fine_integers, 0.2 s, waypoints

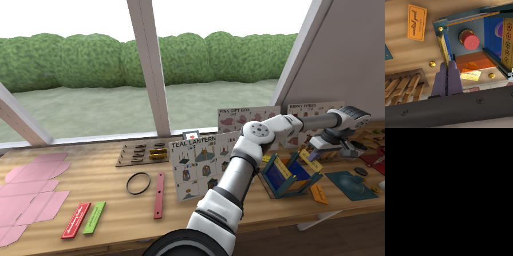R 550 -591 204, 0 0 -100, -1 100 0, 2. Base. Head -7 39. Camera 255 -10 676, 77 -9 -63, -12 -99 0
54998,-59130,20406,-103,31412,20,182,0,0,0,-1219,6794

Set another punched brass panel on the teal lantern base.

54998,-59130,19606,-103,31410,23,0,-12,-4,-2,-1237,6792
